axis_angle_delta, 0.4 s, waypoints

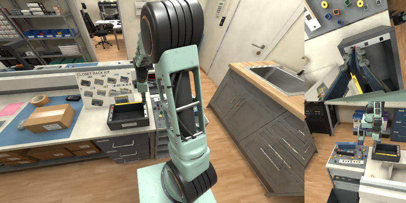R 503 71 152, 1 -1 -100, -99 14 -1, 4. Base. Camera -2 118 675, 67 -14 -72, -21 -98 0

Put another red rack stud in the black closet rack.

position: -1.0 14.5 2.0; rotation: 0.06 -0.01 -1.00 14.0; gripper: 0.0
base: 0.0 0.0 0.0
